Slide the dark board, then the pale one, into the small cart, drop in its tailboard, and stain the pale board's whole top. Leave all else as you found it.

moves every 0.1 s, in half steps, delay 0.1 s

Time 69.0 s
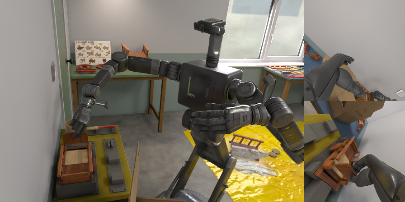C525 R421661499452586483528496404001t515537624i523554625m506554625r490543556l478542551e461596599 L544580415416519551553508584096t515512623i521394624m504394625r487393622l472396602e648627440

hold
R503502503
R504504501502502501500
R503506503
R502504501
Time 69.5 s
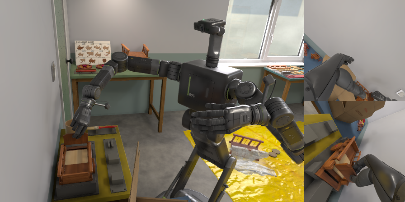C525 R421662499452586484527497404001t515537624i523554625m506554625r490543556l478542551e461596599 L544580415416519551553508584096t515512623i521394624m504394625r487393622l472396602e648627440

R502504501
R502504501
R502504501
R500506503
R500504503
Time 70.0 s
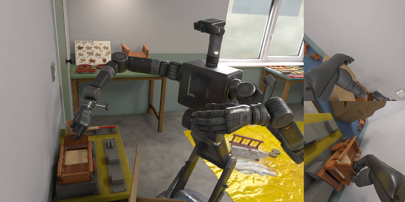C525 R421663499452586484527497404001t515537624i523554625m506554625r490543556l478542551e461597598 L544580415416519551553508584096t515512623i521394624m504394625r487393622l472396602e648627440

R502504501
hold
hold
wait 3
R502496504
hold
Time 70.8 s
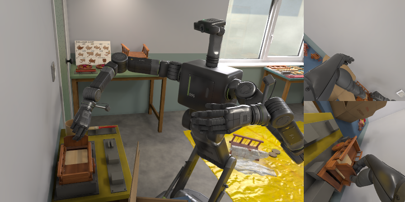C525 R421664498452586484527497404001t515537624i523554625m506554625r490543556l478542551e461597598 L544580415416519551553508584096t515512623i521394624m504394625r487393622l472396602e648627440

hold
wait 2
R502504501
R502508501
R502510501
R502508501
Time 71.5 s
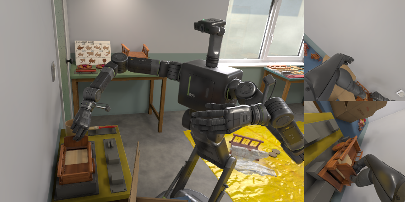C525 R421665499452586484527497404001t515537624i523554625m505554625r490543556l478542551e461598598 L544580415416519551553508584096t515512623i521394624m504394625r487393622l472396602e648627440

R502510501
R502510501
R502510501
R502510501
R500510503
